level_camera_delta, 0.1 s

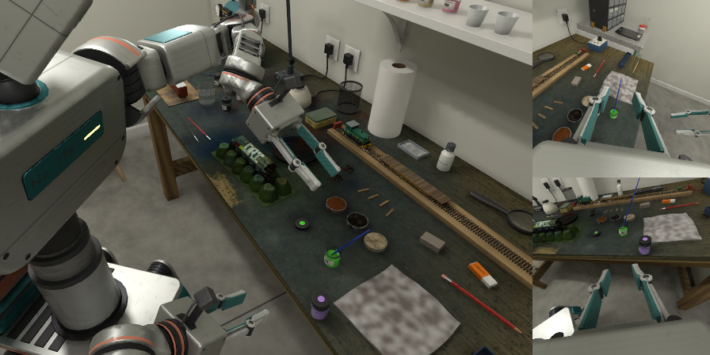R -31 631 388, 57 53 62, 74 0 -67, 47. L 112 476 592, 62 50 -61, -70 0 -71, 50. Camera 706, 0 64 77, 100 0 0

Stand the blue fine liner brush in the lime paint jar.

done
